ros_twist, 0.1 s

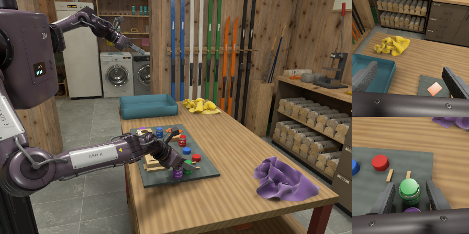R 605 4 914, 72 33 -61, 42 -91 0, 52. L 392 490 1290, 79 33 -51, 37 -93 -4, 110. Base. Camera 505 -786 1414, 6 93 -36, 100 -6 1

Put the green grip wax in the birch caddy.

right_twist: {linear: {x: 0.000, y: 0.000, z: 0.000}, angular: {x: 0.00, y: 0.00, z: 0.00}}
right_gripper: {position: 0.012}
left_twist: {linear: {x: 0.000, y: 0.000, z: 0.000}, angular: {x: 0.00, y: 0.00, z: 0.00}}
left_gripper: {position: 0.110}
cmd_vel: {linear: {x: 0.000, y: 0.000}, angular: {z: 0.00}}
